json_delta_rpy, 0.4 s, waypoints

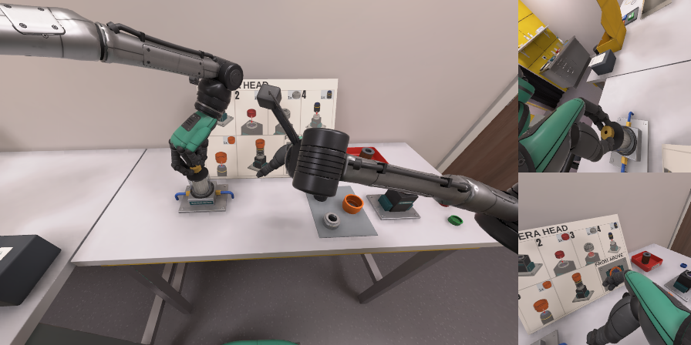R 479 -51 157, 44 46 -77, 71 -70 -1, 84, tips 15 -3 124, 24 96 125, 7 96 125, -10 40 66, -21 39 59. L 505 147 131, 0 0 -100, 65 -76 0, 17, tips 15 -32 124, 24 -63 125, 5 -65 125, -10 -43 56, -22 -42 51. Base. Head -2 34. Camera 153 -2 429, 73 -2 -68, -3 -100 0

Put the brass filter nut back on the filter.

{"right": {"position": {"x": 0.5, "y": 0.7, "z": -0.3}, "thumb": {"thumb_x": 0.0, "thumb_y": 0.1, "thumb_z": 0.0}, "index": {"index_x": 0.0, "index_y": 0.2, "index_z": 0.0}, "middle": {"middle_x": 0.0, "middle_y": 0.2, "middle_z": 0.0}, "ring": {"ring_x": -0.1, "ring_y": 0.1, "ring_z": -0.1}, "little": {"little_x": 0.5, "little_y": 0.2, "little_z": 0.1}}, "left": {"position": {"x": 0.0, "y": 0.0, "z": -4.0}, "rotation": {"roll": -0.1, "pitch": -0.1, "yaw": -0.3}, "grip": 0.03, "thumb": {"thumb_x": -0.6, "thumb_y": -13.4, "thumb_z": -4.0}, "index": {"index_x": -1.0, "index_y": 5.1, "index_z": -2.0}, "middle": {"middle_x": 0.9, "middle_y": 8.8, "middle_z": -4.0}, "ring": {"ring_x": -0.3, "ring_y": 0.6, "ring_z": 0.1}, "little": {"little_x": 0.9, "little_y": 1.3, "little_z": 0.4}}}
